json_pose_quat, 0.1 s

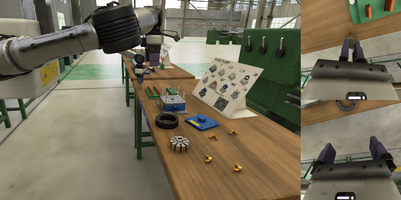R 519 -77 1131, 0 0 -100, 0 -100 0, 94. L 542 507 882, 0 0 -100, -45 -89 0, 14. Camera 374 -852 1256, 17 92 -36, 98 -17 2
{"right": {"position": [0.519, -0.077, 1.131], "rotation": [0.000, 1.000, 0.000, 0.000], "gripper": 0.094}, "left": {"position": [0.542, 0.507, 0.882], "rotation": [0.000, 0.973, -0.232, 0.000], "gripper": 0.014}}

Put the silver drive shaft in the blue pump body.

{"left": {"position": [0.543, 0.506, 0.891], "gripper": 0.000}}
